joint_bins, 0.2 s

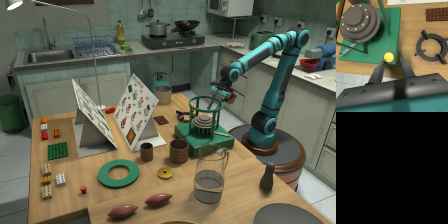R joints 10 -19 129 7 38 167, 555 -70 117, 53 -2 -85, -2 -100 1, 43. Base. Camera 1623 792 811, -57 -67 -47, -76 65 1

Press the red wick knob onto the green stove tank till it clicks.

147 133 120 146 136 94 101 128 128 128
